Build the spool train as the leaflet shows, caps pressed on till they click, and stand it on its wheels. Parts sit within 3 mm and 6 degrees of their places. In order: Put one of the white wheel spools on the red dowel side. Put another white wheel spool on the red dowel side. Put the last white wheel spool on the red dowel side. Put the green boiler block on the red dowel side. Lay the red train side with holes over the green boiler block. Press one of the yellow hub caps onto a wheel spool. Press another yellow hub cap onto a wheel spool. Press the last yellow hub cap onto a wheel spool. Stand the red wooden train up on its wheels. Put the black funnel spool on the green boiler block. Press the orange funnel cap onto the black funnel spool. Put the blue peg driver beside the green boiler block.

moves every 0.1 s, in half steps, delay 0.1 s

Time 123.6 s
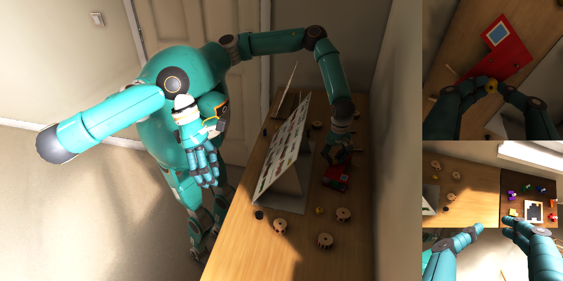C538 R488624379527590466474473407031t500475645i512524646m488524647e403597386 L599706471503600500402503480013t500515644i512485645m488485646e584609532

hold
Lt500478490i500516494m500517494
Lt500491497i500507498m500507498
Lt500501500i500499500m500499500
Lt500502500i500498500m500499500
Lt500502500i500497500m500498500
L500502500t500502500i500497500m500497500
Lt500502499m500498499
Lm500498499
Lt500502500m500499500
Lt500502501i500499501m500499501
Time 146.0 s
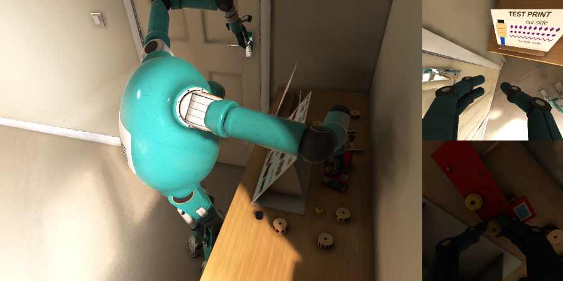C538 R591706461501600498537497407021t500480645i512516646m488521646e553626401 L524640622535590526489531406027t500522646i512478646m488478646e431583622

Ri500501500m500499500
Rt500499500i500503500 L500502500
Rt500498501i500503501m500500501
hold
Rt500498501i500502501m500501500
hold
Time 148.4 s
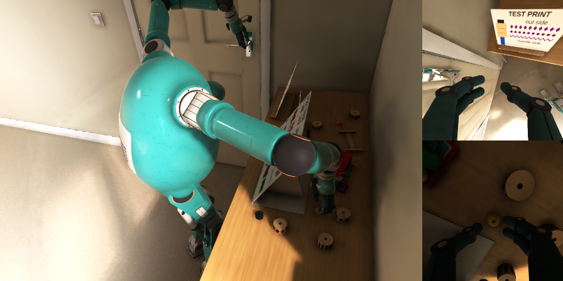C538 R574715425500600498521498402034t500474645i512525647m488525647e535614379 L524640622535590526489532406027t500522646i512478646m488478646e431583622

R500502500
R502506501
R503510499
R503512499
R503512499498500499500
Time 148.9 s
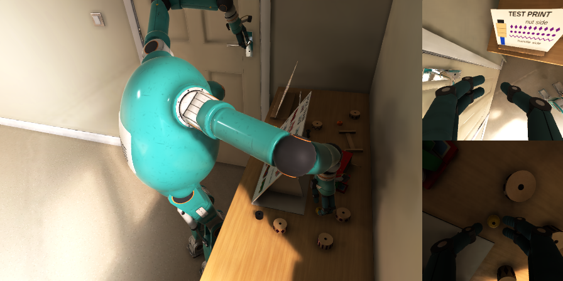C538 R574716425500600498521498402034t500474645i512525647m488525647e535615380 L524640622535590526489532406027t500522646i512478646m488478646e431583622

R503510499
R502510501
R500510500
R500510500
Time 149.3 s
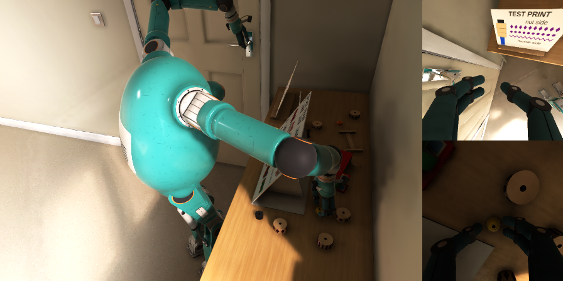C538 R575719425500600497521497402034t500474645i512525647m488525647e536616380 L524640622535590526489532406027t500522646i512478646m488478646e431583622

R500510500
R500512500501500498500
R500512500
R501500498500500500500
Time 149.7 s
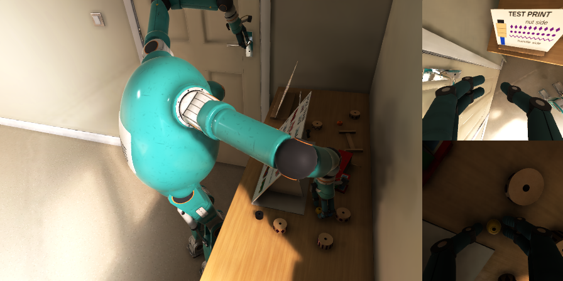C538 R575721425501600498521498402033t500475645i512525647m488525647e536617380 L524640622535590526489532406027t500522646i512478646m488478646e431583622

R501498498t500499501
hold
hold
hold
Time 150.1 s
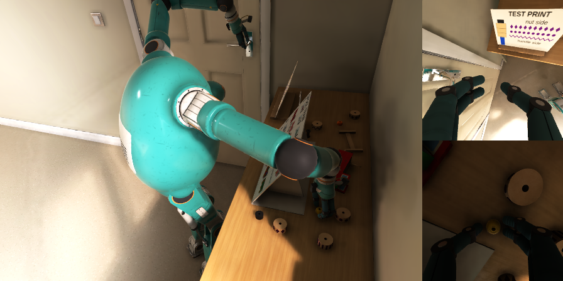C538 R575720425500600498521498402034t500474645i512525647m488525647e536617380 L525640622535590526489532406027t500522646i512478646m488478646e431583622

hold
Rt500505500i500495500m500495500
hold
Rt500505500i500495500m500495500
Rt500505500i500495500m500495500
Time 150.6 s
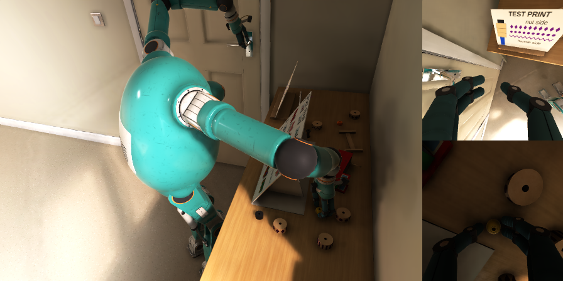C538 R575720425500600497521497402027t500477646i512522647m488522647e536617380 L524640622535590526489532406027t500522646i512478646m488478646e431583622

Rt500505500i500495500m500495500
Rt500505500i500495500m500495500
Rt500501500i500495500m500499500
Ri500495500
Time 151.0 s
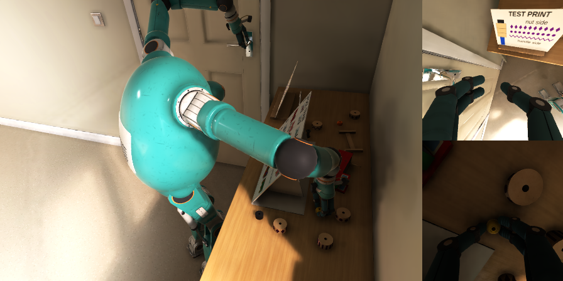C538 R575720425500600497521497402018t500482646i512516647m488518647e536617380 L524640622535590526489532406027t500522646i512478646m488478646e431583622

Rt500503499i500499499m500498499
Rt500509497i500496498m500493498
Rt500515495i500492497m500489497
R500500500t500512495i500493497m500490497
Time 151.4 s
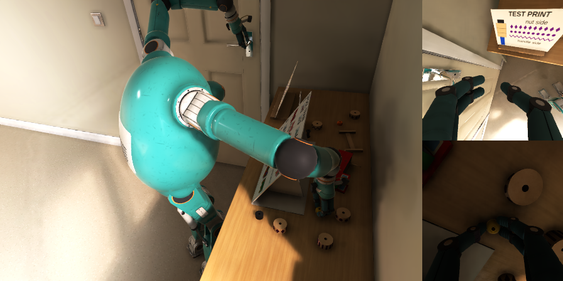C538 R575720425500600497520497402017t500482646i512515647m488517647e536617380 L524640622535590526489531406027t500522646i512478646m488478646e431583622

Ri500492498
Ri500492497
Rt500511496m500489496
hold
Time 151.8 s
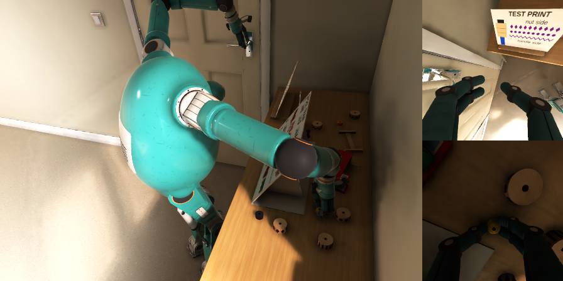C538 R575720425500600497521497402015t500484645i512514646m488517647e536617380 L524640622535590526489532406027t500522646i512478646m488478646e431583622

Rt500512496
R500494500
R502474501t500512495i500492497
R511450504499500495500
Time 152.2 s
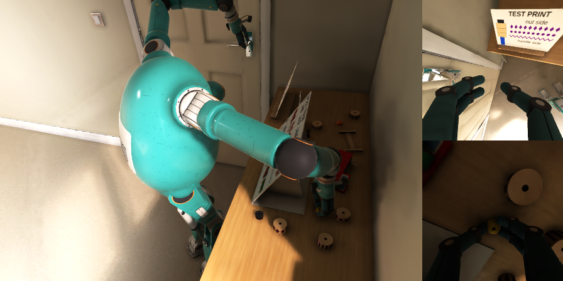C538 R575720425500600497520497402015t500484646i512514646m488517647e536617380 L524640622535590526489532406027t500522646i512478646m488478646e431583622

R537438513498500480500t500513495i500491497m500489496
R560440520499500467500m500488496
R578450529500500453500
R585460537502500447500i500491496
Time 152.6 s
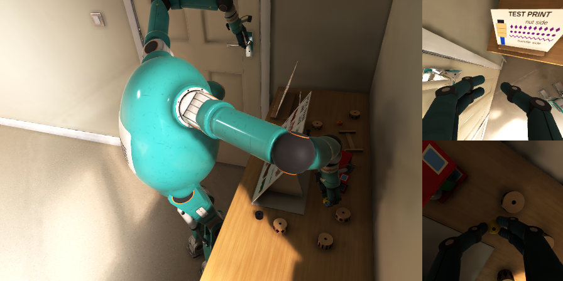C538 R582708427514599497520494402014t500484645i512514646m488517647e534611379 L524640622535590526489532406027t500522646i512478646m488478646e431583622

R584470546503498453500t500514494i500490496m500487495
R584474555507498462500t500515494
R574480568509498477500
R564484580510498492500
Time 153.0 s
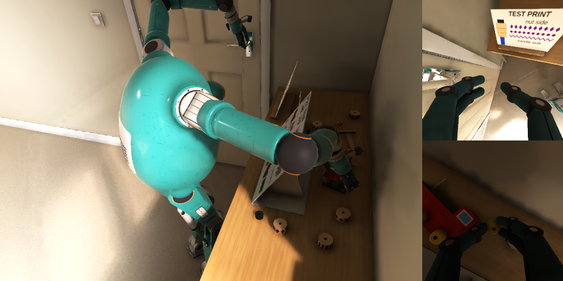C538 R601700437546589499517490402014t500484645i512514646m488517647e537615382 L524640622535590526489532406027t500522646i512478646m488478646e431583622

R546488591506498509500e553534555
R528492601504498524500e560530571
R512496603500500539500
R501500603494500552500
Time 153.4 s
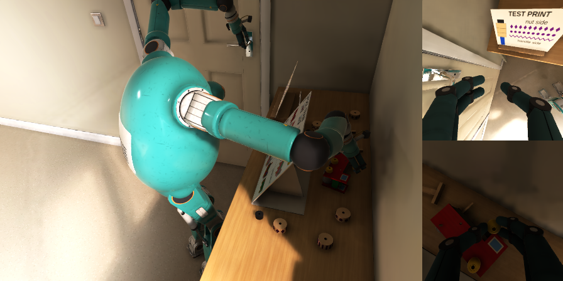C538 R611698456542591504519496402014t500484645i512514646m488517647e548623393 L524640622535590526489532406027t500522646i512478646m488478646e431583622

R490506597491500550500
R486512589490500543500
R488516563492500525500
R490518543494500513500
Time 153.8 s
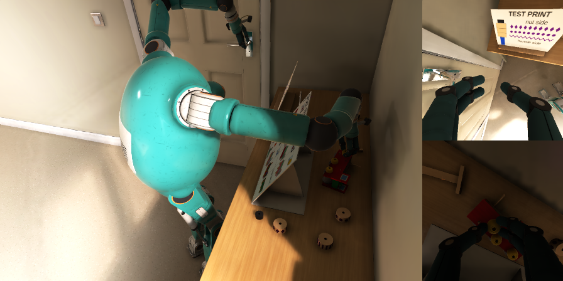C538 R609699477507600499520498402014t500484645i512514646m488517647e561630418 L525640622535590526489532406027t500522646i512478646m488478646e431583622

R496516519
R499510506
R500506500
hold
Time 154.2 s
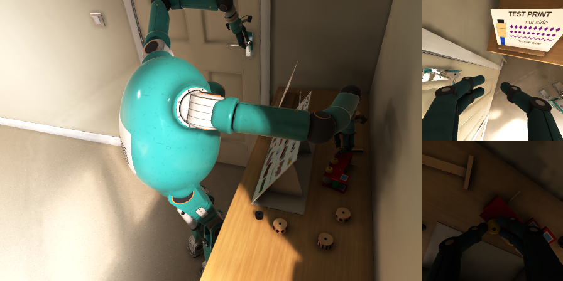C538 R608702483501600497520497402014t500484645i512514646m488517647e562632426 L524640622535590526489532406027t500522646i512478646m488478646e431583622

hold
hold
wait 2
R500504500
R500506500
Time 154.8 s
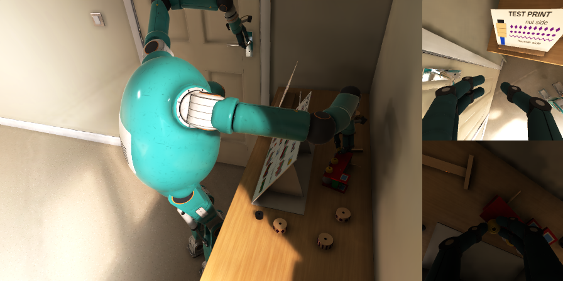C538 R608702483501600497520497402014t500484645i512514646m488517647e562632426 L524640622535590526489531406027t500522646i512478646m488478646e431583622

R500508500
R500510500
R500512500
R500510500
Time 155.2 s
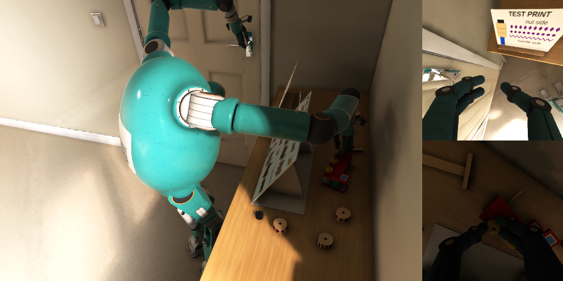C538 R608704483501600497520497402014t500484645i512514646m488517647e562633426 L524640622535590526489531406027t500522646i512478646m488478646e431583622

R500510500
R500510500
R500500500
hold
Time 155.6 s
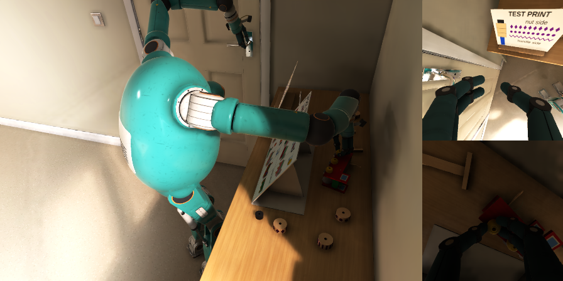C538 R608705483501600497520497402014t500484645i512514646m488517647e562634426 L524640622535590526489532406027t500522646i512478646m488478646e431583622

hold
hold
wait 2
Ri500489496m500486495
R500504500t500523489i500483493m500480492
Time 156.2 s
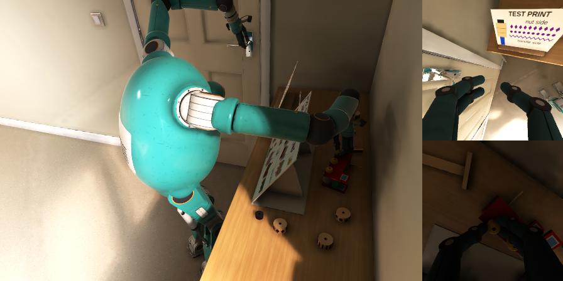C538 R608705483501600497520497402014t500484645i512514646m488517647e562634426 L524640622535590526489532406027t500522646i512478646m488478646e431583622

R500510500t500526486i500481491m500477490
R500514500
R501518498
R499522497t500525487m500476490
R499526497
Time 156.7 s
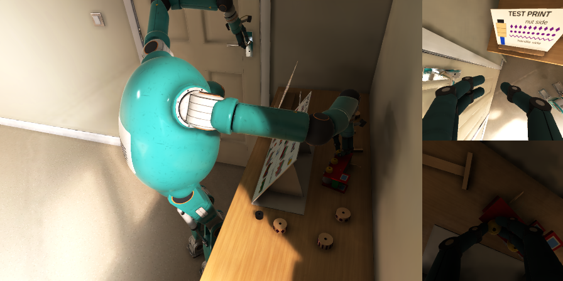C538 R608706483502600497520497402013t500485645i512513646m488517646e562634427 L524640622535590526489531406027t500522646i512478646m488478646e431583622

R499530497i500481492m500477491
R503502499500500500500 L503500499
R501502498
hold
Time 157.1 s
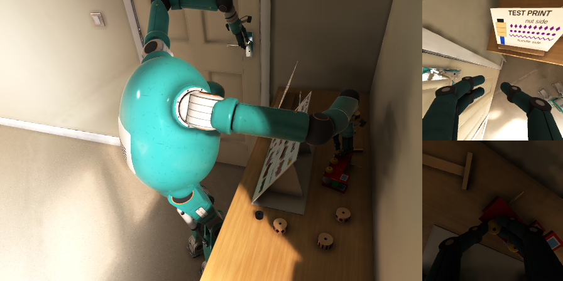C538 R608706483501600497520497402012t500485645i512513646m488517647e562634427 L524641622535590526489531406027t500522646i512478646m488478646e431583622

R501504498500500500500 L500496500
hold
hold
R502500501
hold
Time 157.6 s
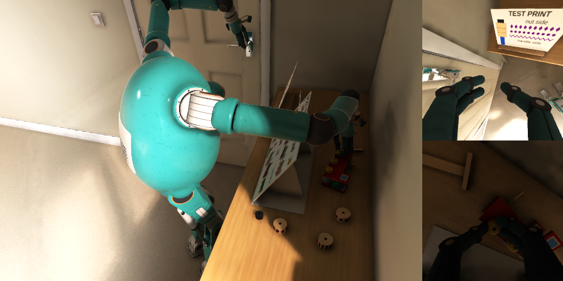C538 R608705483501600497520497402012t500485645i512513646m488517647e562634427 L524640622535590526489532406027t500522646i512478646m488478646e431583622

hold
R500502500
Ri500482492m500478491
Rt500512495i500491496m500489496
Rt500499500i500500501m500500501
Rt500498500i500502500m500502500
R500502500t500498500i500502500m500503500
Rt500497499i500503499m500504499
Rt500495500i500506500m500504500
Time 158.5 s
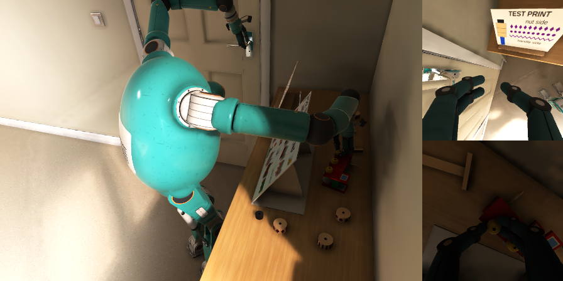C538 R608705483501600497520497402018t500482645i512516646m488520647e562634427 L524640622535590526489532406027t500522646i512478646m488478646e431583622

Rt500495500i500507500
Rt500497501m500501500
Ri500502501
hold
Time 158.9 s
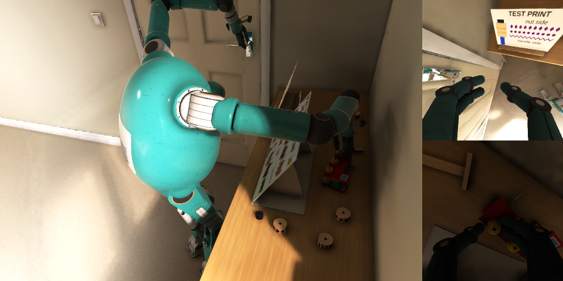C538 R608706483501600497520497402028t500477646i512522647m488522647e562634427 L524640622535590526489532406027t500522646i512478646m488478646e431583622

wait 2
R498480499500496500500t500495500i500504499m500504500
R498456496501488498500t500487500i500513499m500513500
R499432497504470493500t500479500i500521500m500520500
R497426493504452489500t500481500i500520500m500520500
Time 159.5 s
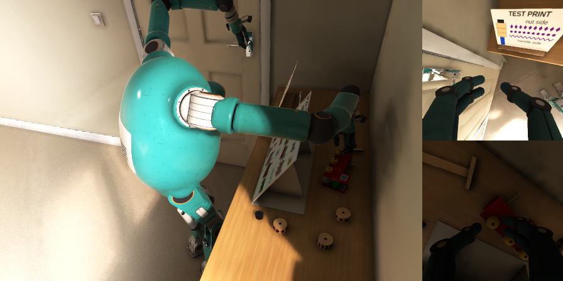C538 R608699483503600498527497404043t500469646i512529647m488530647e562632425 L524640622535590526489532406027t500522646i512478646m488478646e431583622

R496442479502444492500
R496474467498442499500
R498516468498446508500
R498546476496454514500
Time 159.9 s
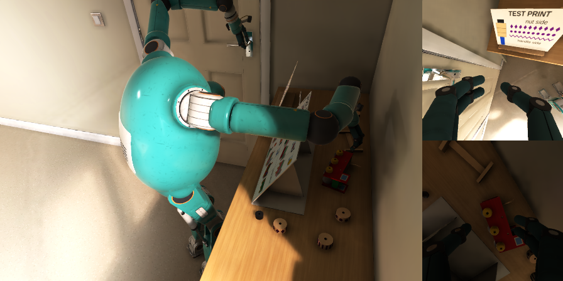C538 R607690478508600501563496422075t500454646i512545647m488546647e560625417 L524640622535590526489531406027t500522646i512478646m488478646e431583622

R500556481494464513500
R499544486498474508500
R500526493500486504500
R498512496
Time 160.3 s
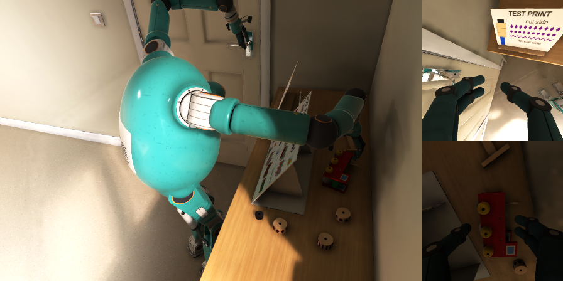C538 R607700474499600500580500440075t500454646i512546647m488546647e560629417 L524640622535590526489532406027t500522646i512478646m488478646e431583622

R498506499500498500500
hold
hold
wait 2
R502516501t500505500i500495500m500496500
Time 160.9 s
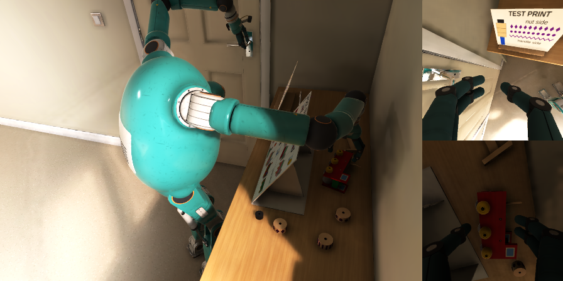C538 R607701474499600500581500441075t500454646i512546647m488546647e560630417 L524640622535590526489532406027t500522646i512478646m488478646e431583622

R502532501501502498500
R501540503i500495500m500496500
R502532504t500504500i500495500m500495500
R501520503t500505500i500495500m500495500
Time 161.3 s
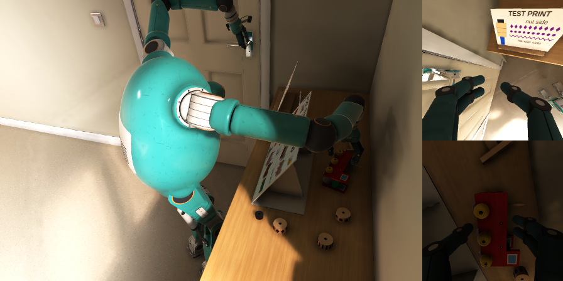C538 R607706474500600500580500440067t500458646i512541647m488543647e560633418 L524640622535590526489531406027t500522646i512478646m488478646e431583622

R500506500i500495500m500495500
Rt500505500i500495500m500495500
Rt500505500i500495500m500495500
Rt500505500i500495500m500495500
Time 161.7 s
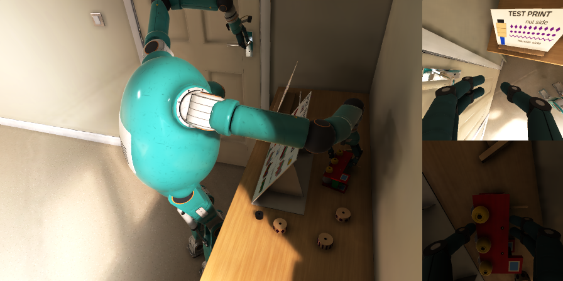C538 R607709474500600500580500440057t500463646i512536647m488537647e560634419 L524640622535590526489532406027t500522646i512478646m488478646e431583622

Rt500500499i500499500m500495500
Rt500505499i500496499m500496499
Rt500517496i500488498m500489498
Rt500527492i500480495m500482495
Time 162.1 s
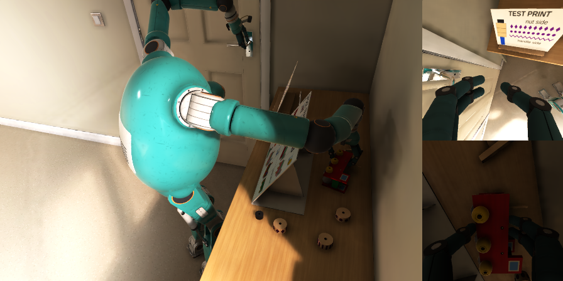C538 R607709474500600500580500440053t500464645i512534647m488534647e560634419 L524640622535590526489532406027t500522646i512478646m488478646e431583622

Rt500530490i500478494m500478494
Ri500477494m500477494
hold
R500496500
R500480500
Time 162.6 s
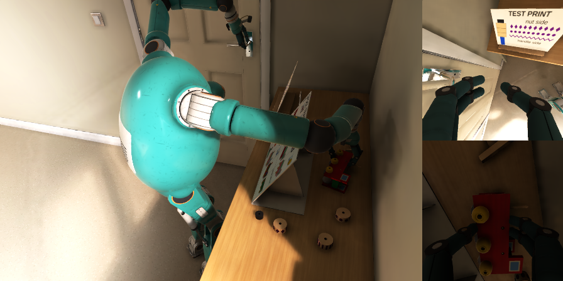C538 R607709474500600500580500440050t500467645i512534646m488533647e560634419 L524640622535590526489532406027t500522646i512478646m488478646e431583622

R502462501
R502456501 L500500500
R500460500
R500472500
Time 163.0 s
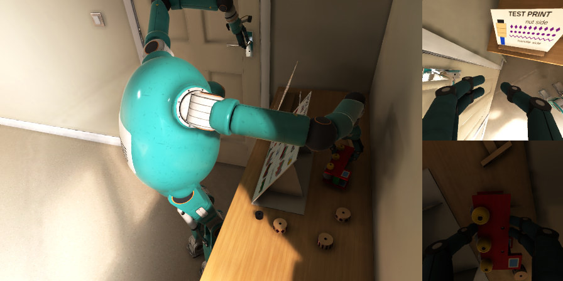C538 R607701474500600500580500440050t500467645i512534646m488533647e560631418 L524640622535590526489532406027t500522646i512478646m488478646e431583622

R500486500
hold
R500498500
hold
hold
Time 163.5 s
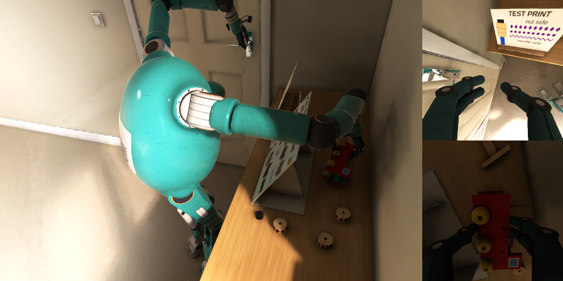C538 R607699475500600500580500440050t500467645i512534646m488533647e560629417 L524640622535590526489532406027t500522646i512478646m488478646e431583622

hold
R500472500498498499500 Lt500509500i500492500m500492500
R499444502501494498500 Lt500517500i500483500m500483500
R500416512505484496500 Lt500524500i500476500m500476500
R498406522508474495500 Lt500521500i500478500m500478500
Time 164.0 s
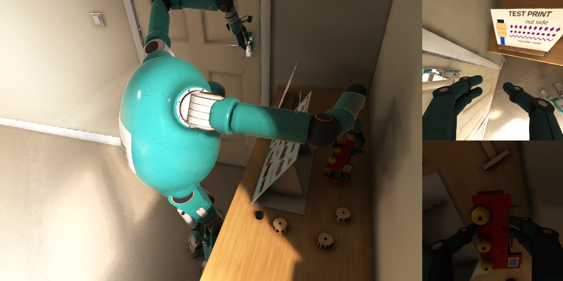C538 R607693475501600501581500442050t500467645i512534646m488533647e560626416 L525640622535590526489532406041t500530646i512472647m488472647e431583622

R498402538510466492500
R497408552511460490500
R497412563511458490500
R493418573512456488500
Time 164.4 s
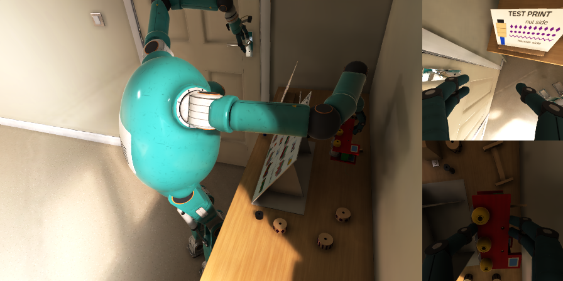C538 R607673482506599508593497463050t500467645i512534646m488533647e561619416 L524640622535590526489532406083t500550646i512451647m488451647e431583622

R492426579512454484500
R490430583511450481500
R488436586511450478500
R484442588511450478500
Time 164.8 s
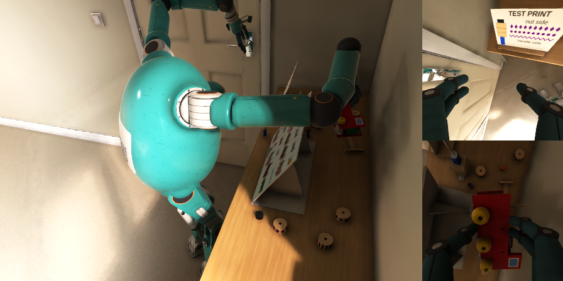C538 R605656499512597520599488497050t500467645i512534646m488533647e562614423 L524640622535590526489532406084t500551646i512450647m488450647e431583622

R478446590510448476500
R474446589509448473500
R467450590509448470500
R461458588507450469500
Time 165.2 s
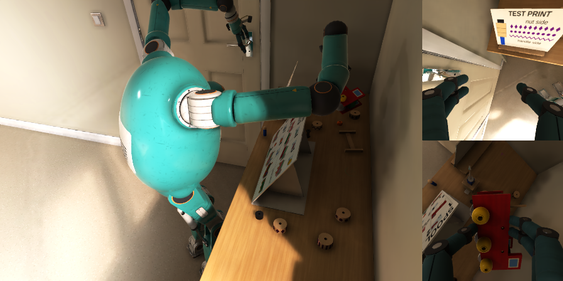C538 R601644519520592533589469533050t500467645i512534646m488533647e564611432 L525640622535590526489532406084t500551646i512450647m488450647e431583622

R452462588505452468500
R444464585505452465500
R435468580504452463500
R428474576504454463500
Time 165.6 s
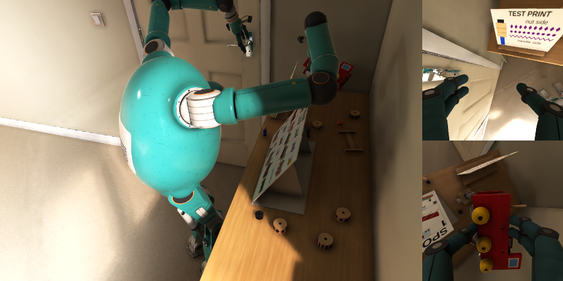C538 R591635538527585545562449560050t500467645i512534646m488533647e564609442 L525640622535590526489532406084t500551646i512450647m488450647e431583622

R423480573502458462500
R419484568501460463500 L504498498497500501500
R414492565501462463500 L518492485486502501500
R409502562501464463500 L535486470471506501500
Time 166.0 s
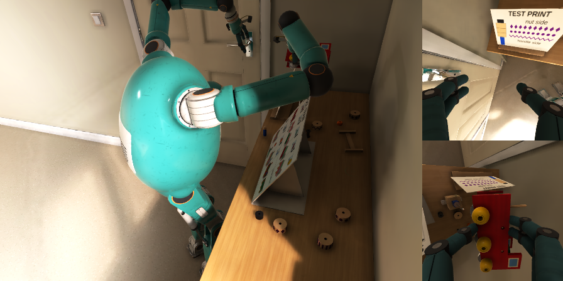C538 R575631555533576556523436573050t500467645i512534646m488533647e564607450 L525640622535590525489531406084t500551646i512450647m488450647e431583622

R411516554500470465500 L549480457455510501500
R412526552499472467500 L558478451443512501500
R425544543499474471500 L558480451436514501500
R441556532499478474500 L558482451433514499500
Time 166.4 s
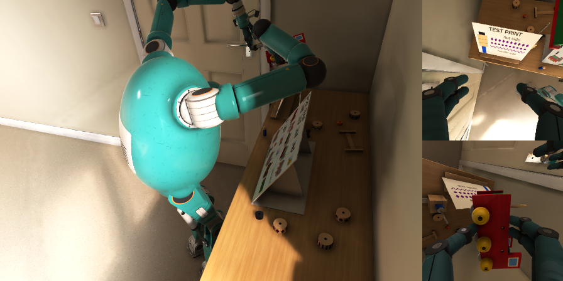C538 R556633567538567564488435575050t500467645i512534646m488533647e562606462 L534636613535594495483501402084t500551646i512450647m488450647e440583622

R464556518500486481500 L559486449434512497500
R481546507501490487500 L556488445434512497500
R495526501 L554496442439512496500e568546496
L552506440447510496500e562546493
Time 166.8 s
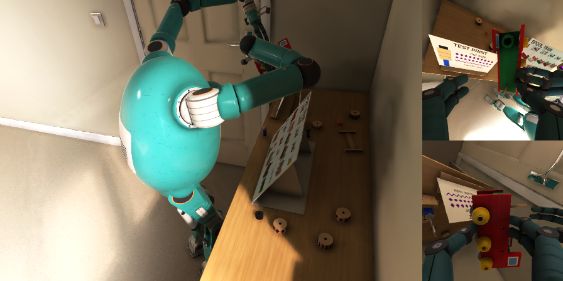C538 R547645573540561568469439573050t500467645i512534646m488533647e561611468 L547633601533579448473455415084t500551646i512450647m488450647e454591622

L538516448466506498500
L521524461486502501500
L509516477
L503508488
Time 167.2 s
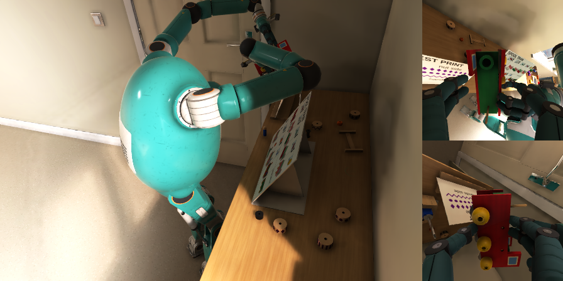C538 R547646573540561569468439572050t500467645i512534646m488533647e561612468 L555635590530562428468435431084t500551646i512450647m488450647e464599621

L500504496
hold
L500502500
hold
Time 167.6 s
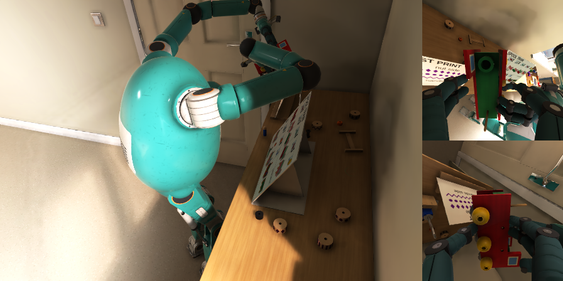C538 R547646573540561569469439572050t500467645i512534646m488533647e561612468 L556636588531562428468435431084t500551646i512450647m488450647e464599621

hold
hold
L506520494492498502500t500494500i500505500m500505500
L513540487485498505500
L514542476489498503500i500505500m500505500
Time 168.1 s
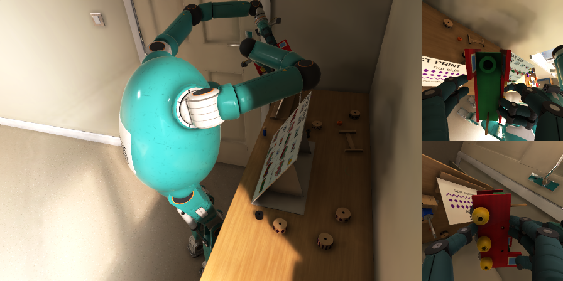C538 R547646572540561569469439572050t500467645i512534646m488533647e561612468 L557640587530559426469432433079t500548646i512452647m488452647e465600621

L512528472496500500500i500505500m500505500
L507514481i500505500m500505500
L502504492500500500500i500505500m500505500
Lt500498500i500505500m500505500
